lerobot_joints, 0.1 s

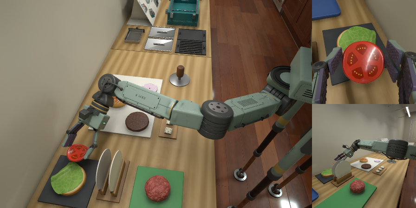R joints -61 106 98 66 129 85 -96, 820 499 100, 13 82 -56, 99 -8 12, 73. Torso joints 566. Base. Camera 422 703 729, 29 -60 -75, -91 -42 -1
{"j1.pos": -60.9, "j2.pos": 105.7, "j3.pos": 97.6, "j4.pos": 65.6, "j5.pos": 128.6, "j6.pos": 85.2, "j7.pos": -95.7, "grip.pos": 61, "t1.pos": 566.3, "forward.pos": 0.0, "left.pos": 0.0, "turn_left.pos": 0.0}

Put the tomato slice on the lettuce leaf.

{"j1.pos": -56.5, "j2.pos": 104.1, "j3.pos": 99.4, "j4.pos": 53.9, "j5.pos": 129.7, "j6.pos": 85.0, "j7.pos": -94.7, "grip.pos": 61, "t1.pos": 566.3, "forward.pos": 0.0, "left.pos": 0.0, "turn_left.pos": 0.0}
